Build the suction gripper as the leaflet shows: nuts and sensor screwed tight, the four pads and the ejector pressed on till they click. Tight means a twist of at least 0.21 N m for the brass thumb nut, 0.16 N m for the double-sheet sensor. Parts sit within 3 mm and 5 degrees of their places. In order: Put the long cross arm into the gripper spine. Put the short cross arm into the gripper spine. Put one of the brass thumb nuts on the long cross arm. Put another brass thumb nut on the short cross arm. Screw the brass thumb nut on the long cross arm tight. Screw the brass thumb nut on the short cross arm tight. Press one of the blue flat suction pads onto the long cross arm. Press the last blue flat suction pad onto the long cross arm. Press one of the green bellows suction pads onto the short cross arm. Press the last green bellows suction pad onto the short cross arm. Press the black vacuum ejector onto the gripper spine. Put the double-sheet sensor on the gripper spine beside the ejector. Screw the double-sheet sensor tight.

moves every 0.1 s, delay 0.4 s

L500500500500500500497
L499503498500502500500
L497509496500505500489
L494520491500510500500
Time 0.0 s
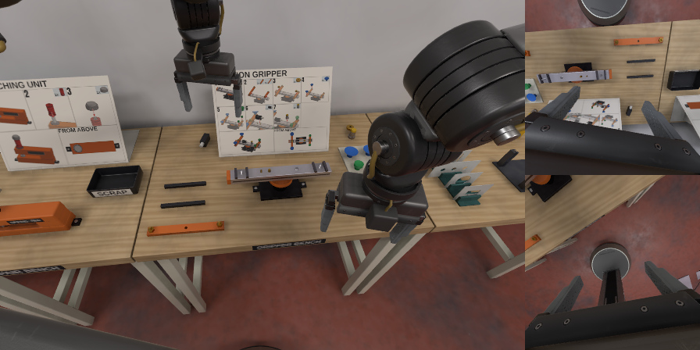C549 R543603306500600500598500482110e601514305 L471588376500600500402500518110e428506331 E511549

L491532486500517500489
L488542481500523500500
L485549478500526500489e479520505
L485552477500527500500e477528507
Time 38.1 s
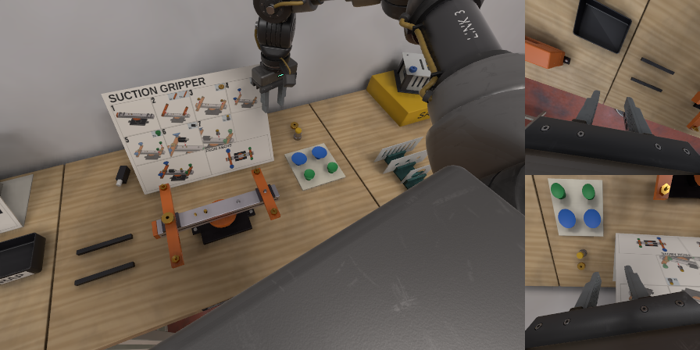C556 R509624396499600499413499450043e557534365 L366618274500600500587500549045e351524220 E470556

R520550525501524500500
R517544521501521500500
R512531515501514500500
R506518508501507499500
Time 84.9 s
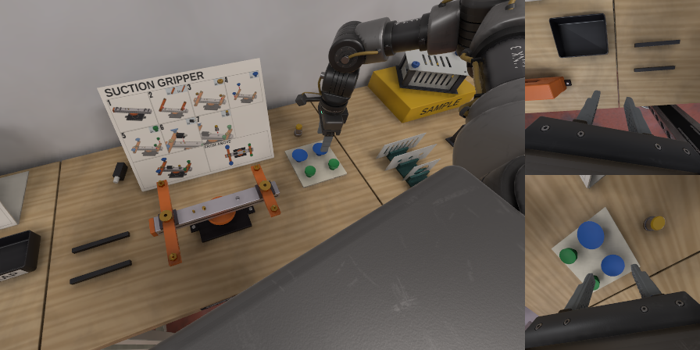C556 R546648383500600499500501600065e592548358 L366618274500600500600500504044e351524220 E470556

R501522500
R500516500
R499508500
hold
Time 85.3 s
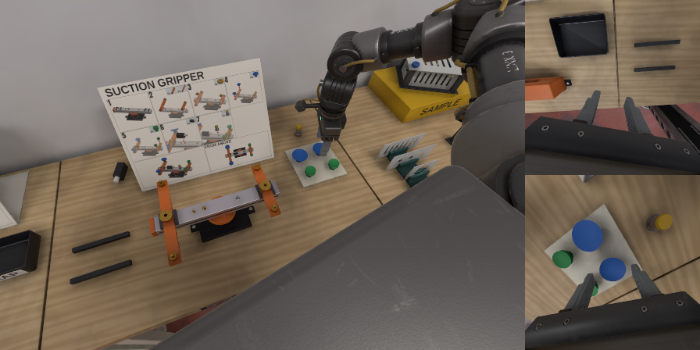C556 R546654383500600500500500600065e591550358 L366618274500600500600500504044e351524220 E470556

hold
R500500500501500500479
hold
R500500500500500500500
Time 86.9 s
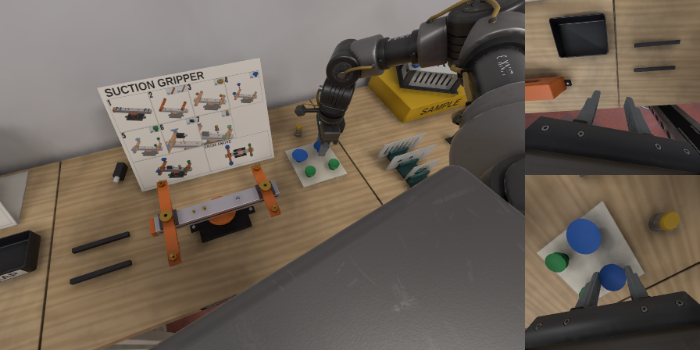C556 R546656382500600501500499600042e591553358 L366619274500600500600500504044e351524220 E470556

R459479461499497500500
R458480460499497500500
R457479459499497500500e458486510
R457479459500497500500e453483509
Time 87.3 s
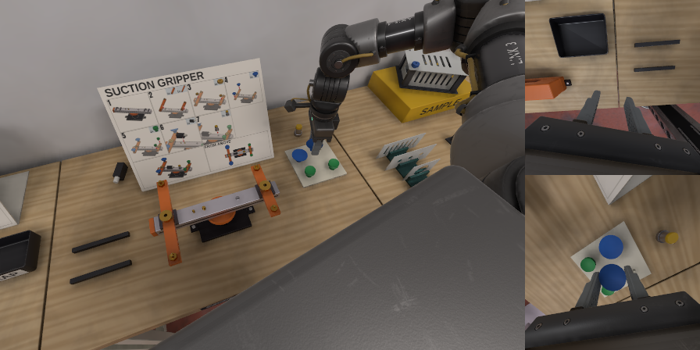C556 R536644373500600501498499600042e589546359 L366618274500600500600500504044e351524220 E470556

R457480459500497500500e450485507
R456483458499497500500e445487504 L500500500
R457487458499497500500e441487500
R456491457499497500500e434481494
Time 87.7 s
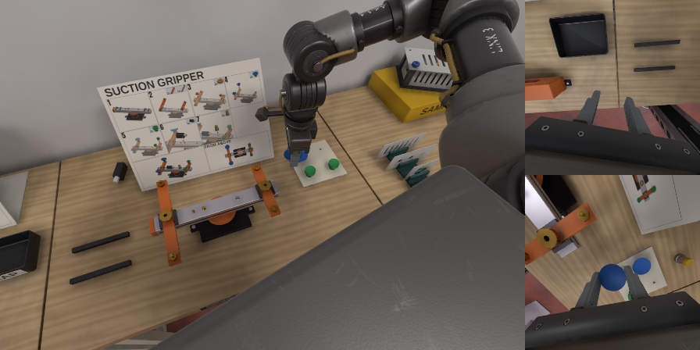C556 R518635355500600501493499600042e574541363 L366618274500600500600500504044e351524220 E470556

R455494457499496500500e432483489
R455495457499496500500e435491485
R454495457500497500500e436497481
R455496458500497500500e440497477
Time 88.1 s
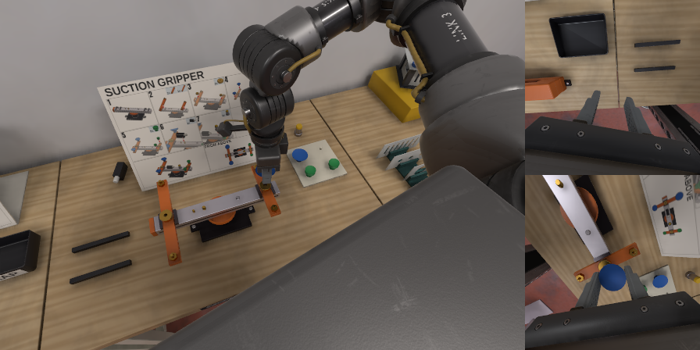C556 R499628337500600501489499599042e551535364 L366618274500600500600500504044e351524220 E470556

R456496456499497500500e442498472
R456496457499497501500e447498469
R456496458500497501500
R459496461500497500500
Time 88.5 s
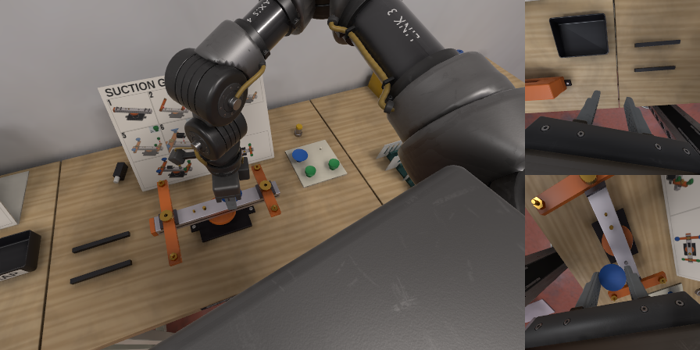C556 R480626319501600501484499599042e522530358 L366619274500600500600500504044e352524220 E470556

R465496466500497500500
R477498477
R488499488500499501500
R495499495
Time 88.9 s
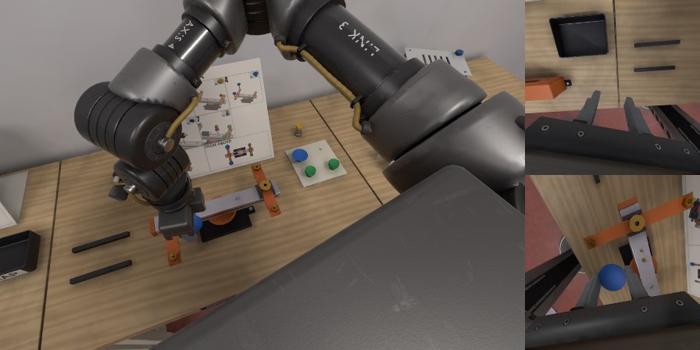C556 R463625303500600500480500598042e497529344 L366618274500600500600500504044e351524220 E470556

R497499498
hold
hold
hold
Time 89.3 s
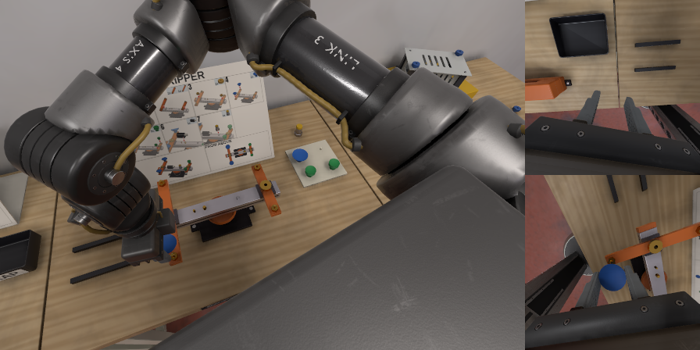C556 R452624292501600501477500597042e487530335 L366619274500600500600500504044e352524221 E470556

hold
R501500500
hold
hold
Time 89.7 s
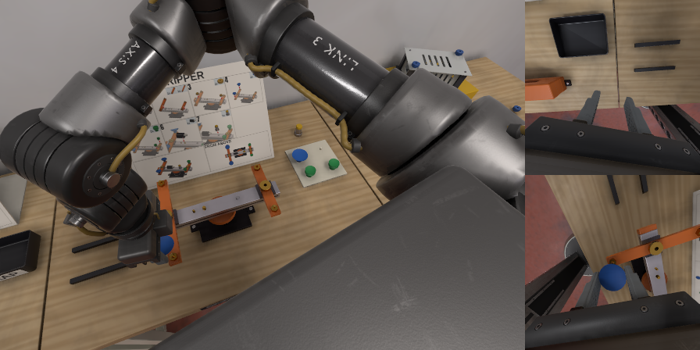C556 R451624291500600500477500597042e486530334 L366618274500600500600500504044e352524220 E470556

hold
R500506500
R501512500
R502516500
R502517500
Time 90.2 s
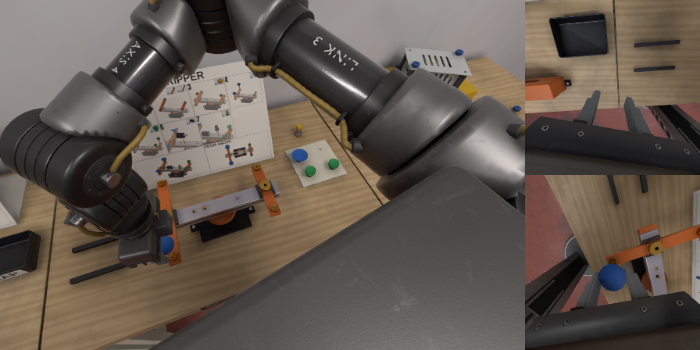C556 R451624291500600500477500597042e486530334 L366618274500600500600500504044e351524220 E470556

R501514500
R501510500
R500507500
R500506500
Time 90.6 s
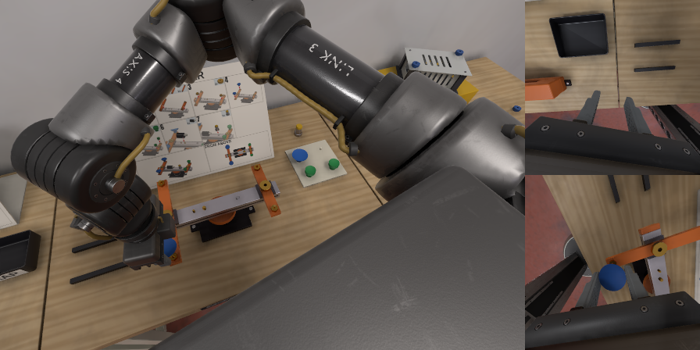C556 R451627291500600500477500597042e485533334 L366618274500600500600500504044e351524220 E470556

hold
R500501500499500500497
R500500500499500500509
hold
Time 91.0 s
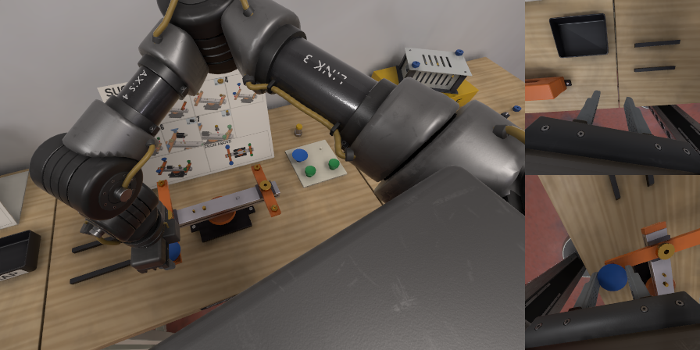C556 R452633291500600500477500597046e484537334 L366618274500600500600500504044e351524220 E470556

hold
R501500500500500500509
hold
hold
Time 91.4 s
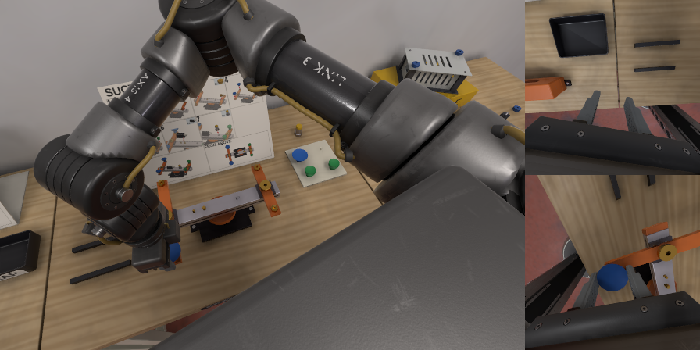C556 R451634291500600500477500597048e485538335 L366618274500600500600500504044e352524220 E470556

R500502500500500500490
R500505500
R500507500
R500508500e498503498
R500511500
R500512500
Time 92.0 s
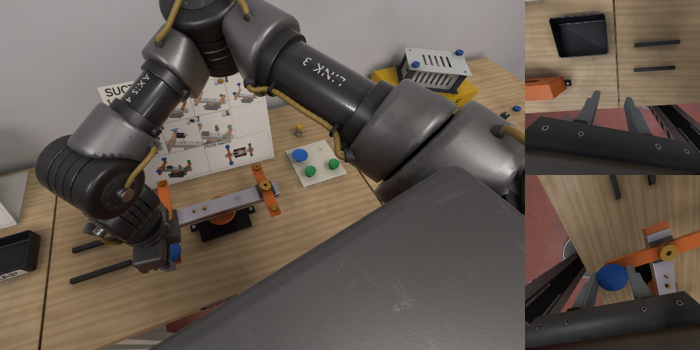C556 R452634291500600500477500597049e485539335 L366618274500600500600500504044e351524220 E470556

R501509500
R501505500
R501502500
R501499500
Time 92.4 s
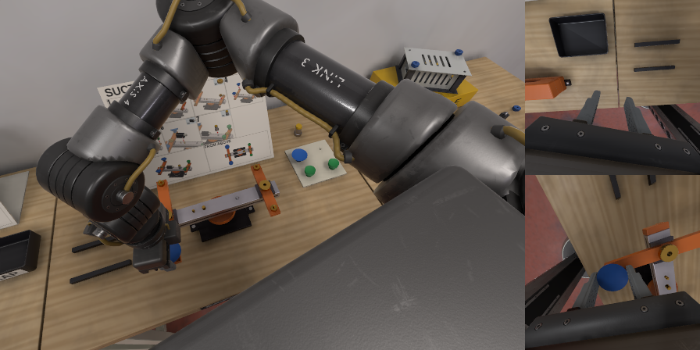C556 R451635292500600500477500597048e484538335 L366618274500600500600500504044e351524221 E470556

R501498500
hold
hold
R501500500500500500500
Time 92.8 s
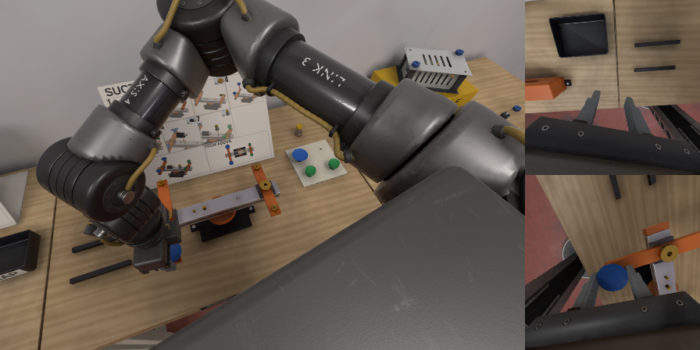C556 R452635291500600500477500597048e484538334 L366618274500600500600500504044e352524220 E470556

hold
hold
hold
R501500500500500500518
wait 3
R500499500
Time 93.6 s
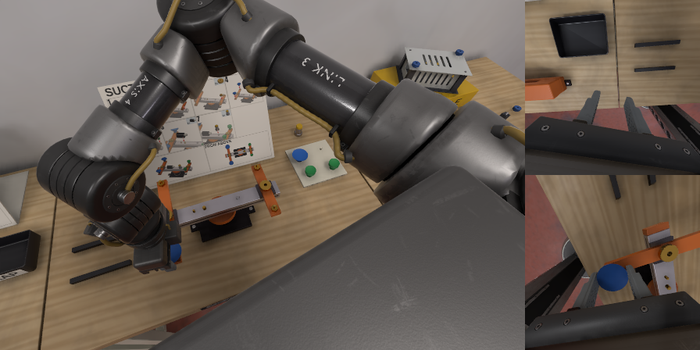C556 R452635291500600500477500597048e484538334 L366618274500600500600500504044e352524220 E470556

R500494500
R500486500
R503482502
R507482507
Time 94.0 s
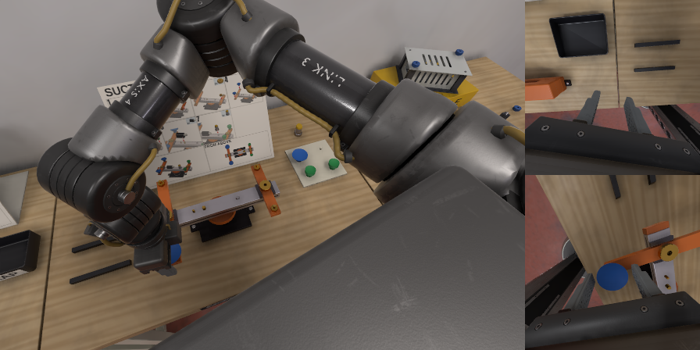C556 R452635291500600500477500597066e484538334 L366618274500600500600500504044e351524220 E470556

R515488517499502500500
R524497527499504499500
R533502537500505499500
R539504543500506500500e544500532
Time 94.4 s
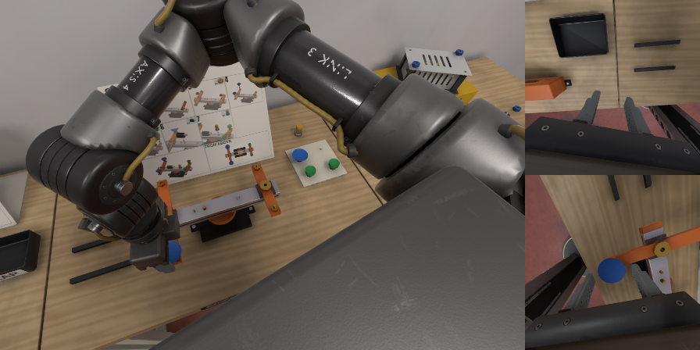C556 R452629292500600500477500597066e486534335 L366618274500600500600500504044e352524220 E470556

R541504545500507500500e551500533
R542504545500507500500e555499530
R542504545500506500500
R542504546500506500500
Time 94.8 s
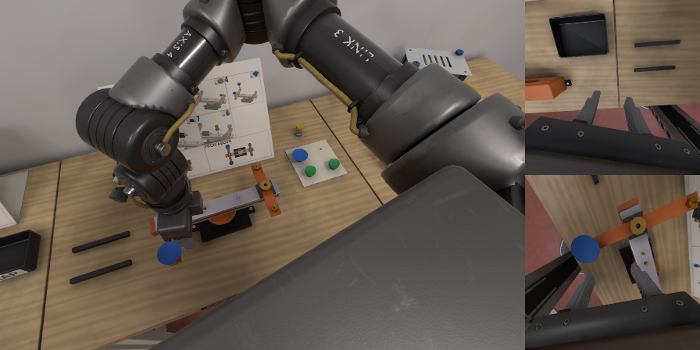C556 R464628305500600500483500599066e497532345 L366618274500600500600500504044e352524220 E470556

R542505546500506500500
R542505546501506499500
R542506546501507499500e556502508
R541507545500507500500e556503504
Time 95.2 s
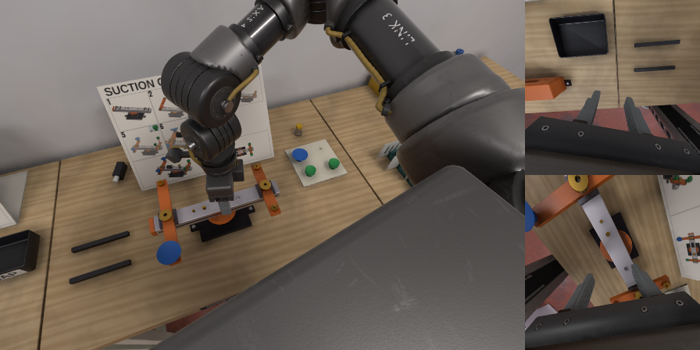C556 R482629325500600500493500600066e520532358 L366618274500600500600500504044e352524220 E470556

R540512545500506500500e551508501
R539517544501506500500
R539522543501506500500
R538525541500506500500
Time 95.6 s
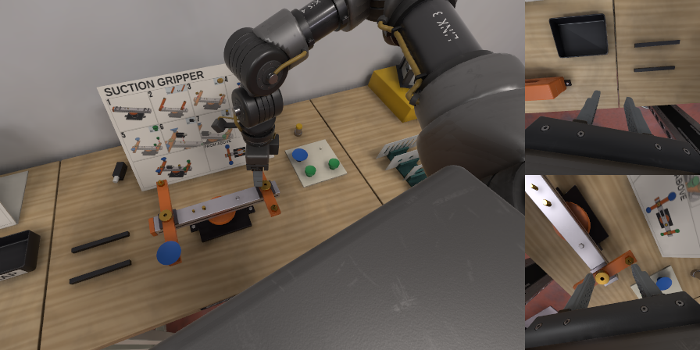C556 R500632345500600500503500600066e547534364 L366618274500600500600500504044e351524220 E470556

R535525538500506500500
R530522533501505500500e519510496
R521516524e511508498
R511508514501502500500e509508499
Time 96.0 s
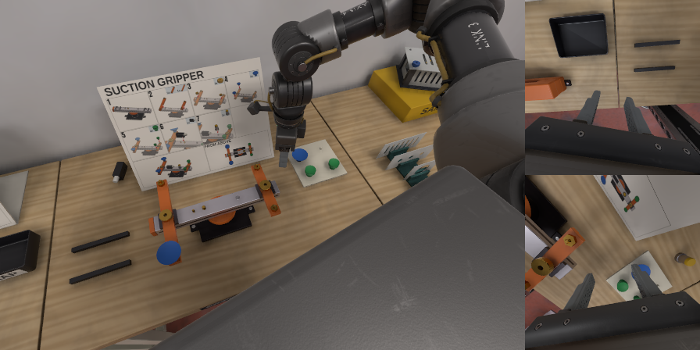C556 R517640364500600500511501599066e568539364 L366618274500600500600500504044e351524220 E470556

R505504507e506507499
R503503503e504507499
R501500502e502505499
hold
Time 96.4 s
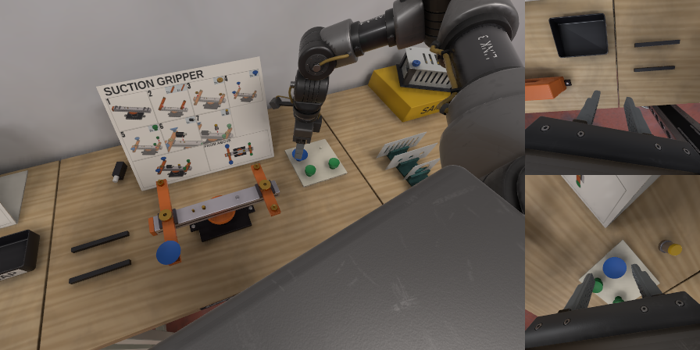C556 R528649376500600499517501598066e577546363 L366618274500600500600500504044e351525220 E470556

hold
hold
hold
R500505497
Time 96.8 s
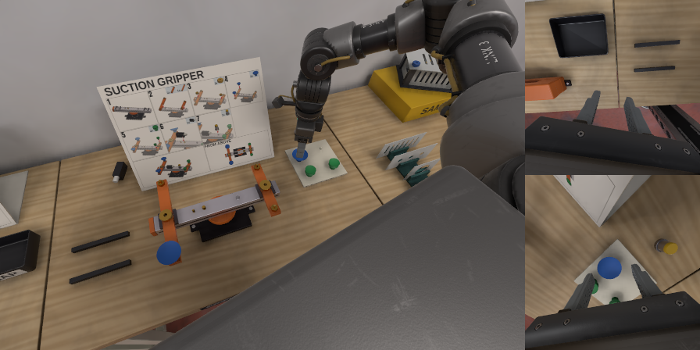C556 R529649378500600500518500598066e579548362 L366618274500600500600500504044e352524220 E470556

R501510495
R501517496
R501521497
R500519498
R500514499
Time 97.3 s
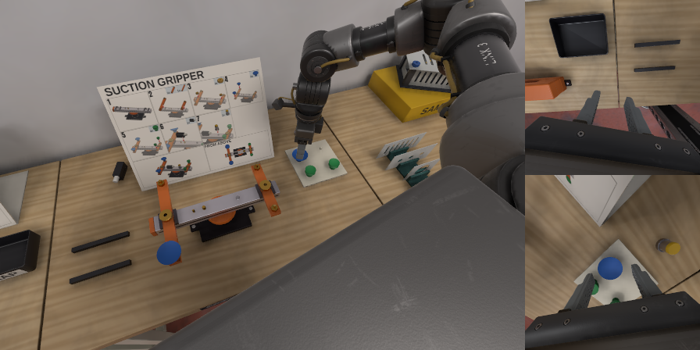C556 R529651377500600500518500598066e579548362 L366618274500600500600500504044e352524220 E470556

R500507500
hold
hold
R500500500500500500477
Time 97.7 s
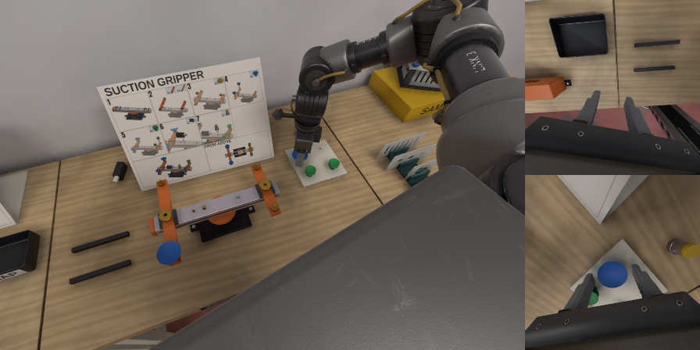C556 R530658376500600500518500598066e578553362 L366618274500600500600500504044e351524220 E470556

hold
hold
hold
hold
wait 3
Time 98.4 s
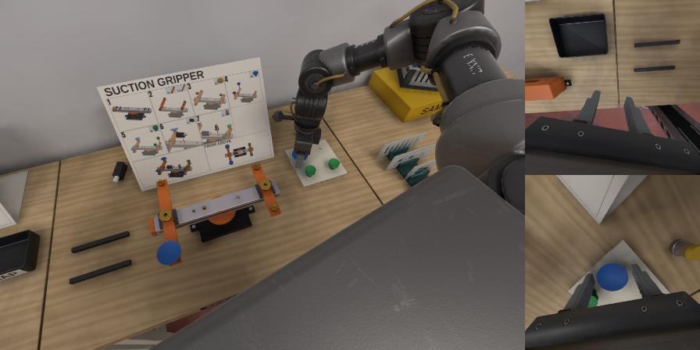C556 R530660376500600500518500598066e578555363 L366618274500600500600500504044e351524220 E470556

hold
hold
R500493500
R499485500
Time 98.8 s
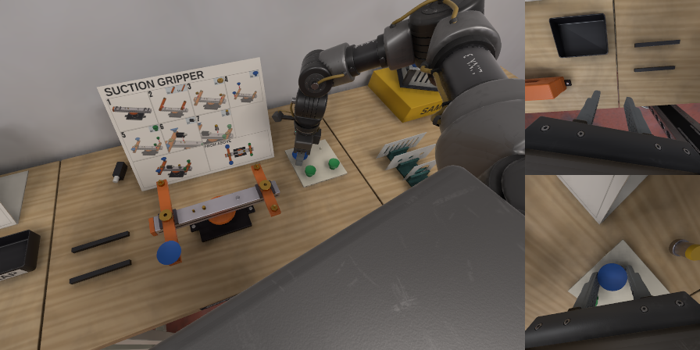C556 R530660376500600500518500598045e577555363 L366618274500600500600500504044e351524220 E470556

R495475498
R489468495e497479501
R476466490
R463468485
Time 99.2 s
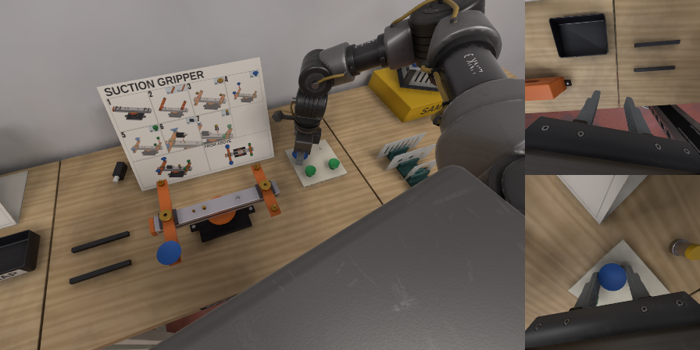C556 R530659376500600500518500598044e578554362 L366618274500600500600500504044e351524220 E470556

R455469482
R452469481
R451472480e456481503
R449475480e449482500
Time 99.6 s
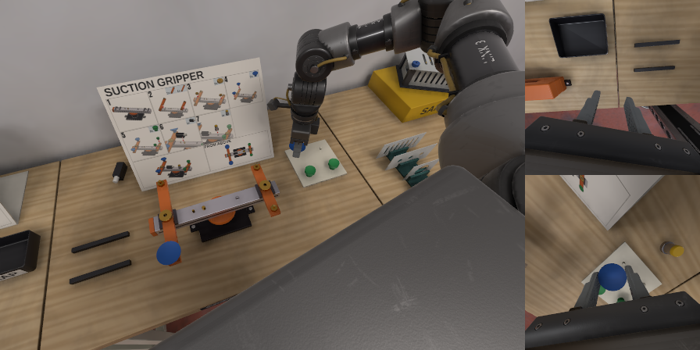C556 R524646374499600500518500598044e576547363 L366618274500600500600500504044e351524220 E470556

R447482479e448488498
R444488478e444486494
R444493478e443486490
R443494478e441492486
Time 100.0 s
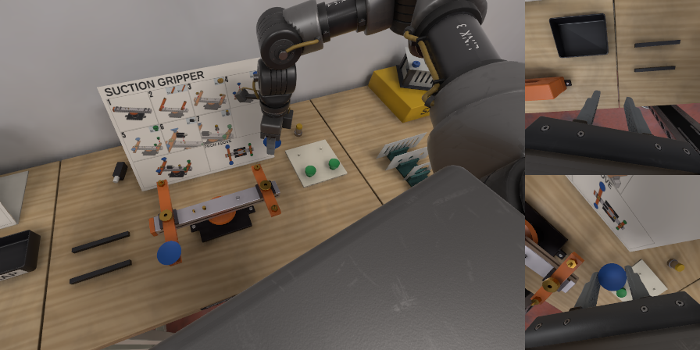C556 R504633366500600500518500598044e559539365 L366618274500600500600500504044e352524220 E470556

R444495477
R443495477
R444496477
R445496478
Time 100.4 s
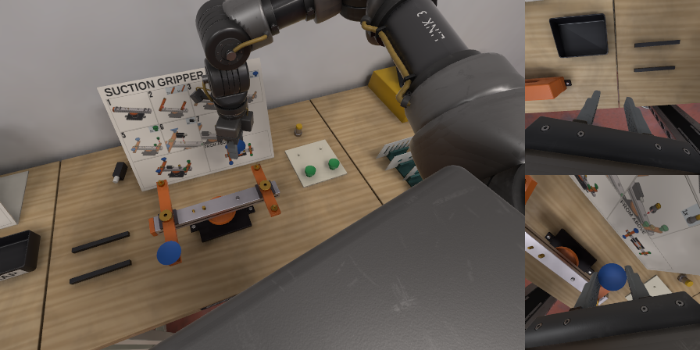C556 R483628358500600500518500598044e535533362 L366618274500600500600500504044e351524220 E470556

R449496480e452499471
R456496483
R470497488
R485498493
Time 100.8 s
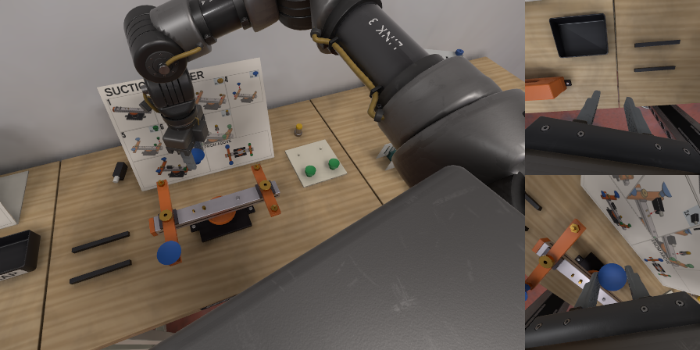C556 R458625348500600500518500598044e511533354 L366618274500600500600500504044e351524220 E470556

R494499498
R497500500
R498500500
hold
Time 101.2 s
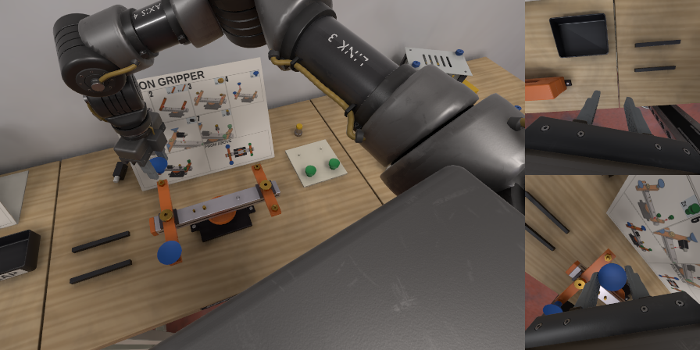C556 R437624339500600500518500598044e495533343 L367618274500600500600500504044e352524221 E470556

hold
hold
hold
hold
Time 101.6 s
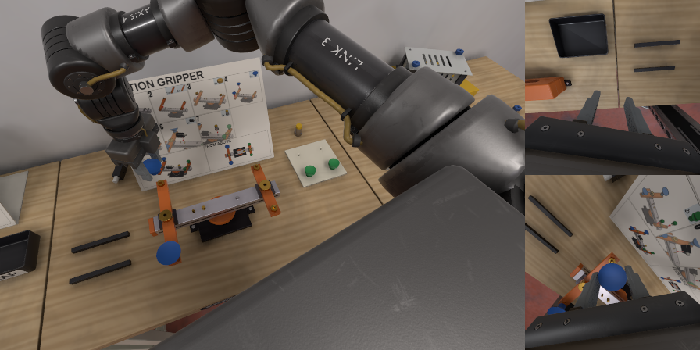C556 R434624338500600500518500598044e492534341 L366618274500600500600500504044e351524220 E470556

hold
hold
R500506499
R501512499
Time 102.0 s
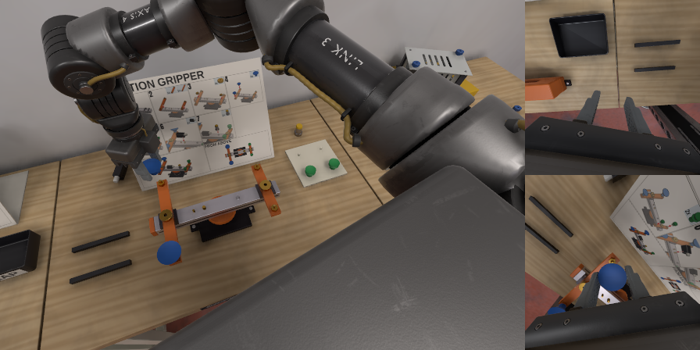C556 R434623338500600500518500598044e492534341 L366618274500600500600500504044e352524220 E470556

R501516500
R501518500
R500515500
R500510500
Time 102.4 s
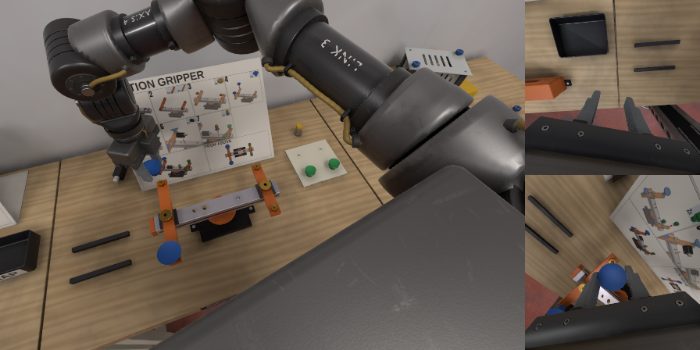C556 R435625338500600500518500598044e492534342 L366618274500600500600500504044e352524220 E470556

R500506500500501500496
R501505499500501500509
R501504500
R500502500500500500509
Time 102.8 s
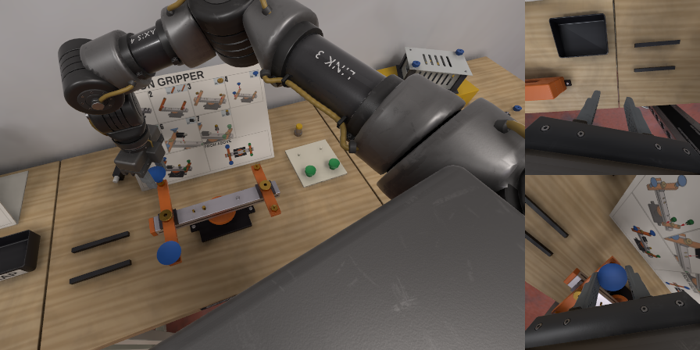C556 R435632338500600500518500598045e492539342 L366618274500600500600500504044e351524220 E470556

R500500500
hold
hold
R500500500500500500509
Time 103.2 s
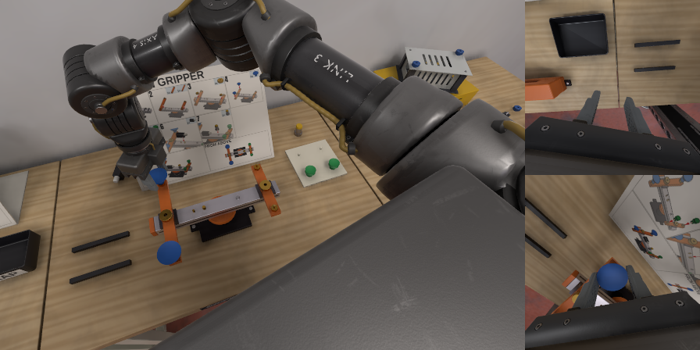C556 R435634338500600500519500598048e491541342 L366618274500600500600500504044e351524220 E470556

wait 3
R500502500500500500490
R501505500
R501507500
R501508500
R500511500
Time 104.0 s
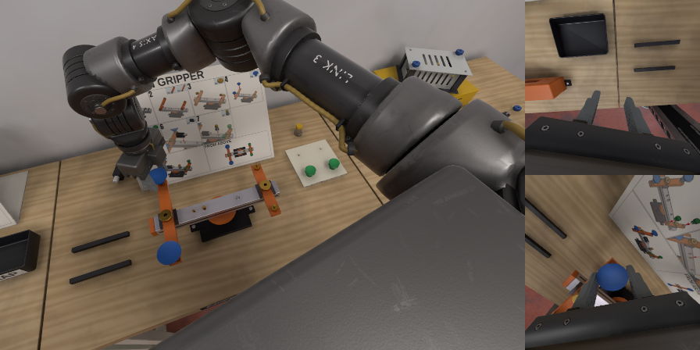C556 R435634338500600500519500598049e491541342 L366618274500600500600500504044e352524220 E470556

R500512500
R501509500
R501505500
R501502500
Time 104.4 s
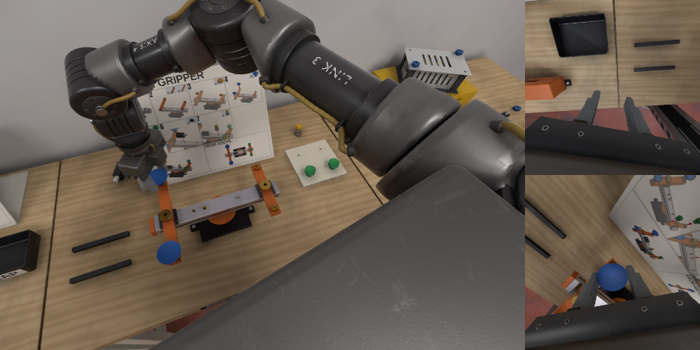C556 R434635339500600500519500598048e491542342 L366618274500600500600500504044e351524221 E470556

R501499500
R501498500
hold
hold
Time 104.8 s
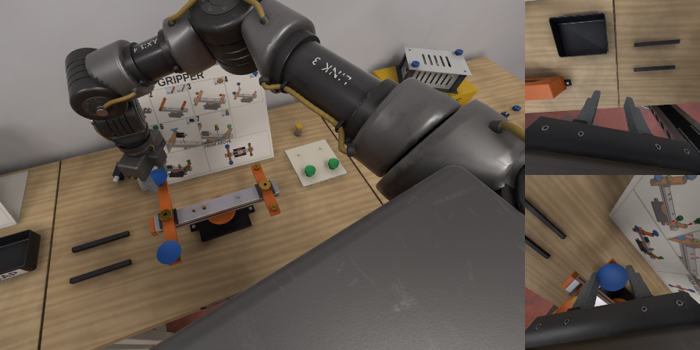C556 R434635339500600500519500598048e491542342 L366618274500600500600500504044e351524221 E470556

R501499500500500500500
hold
hold
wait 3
R501500500
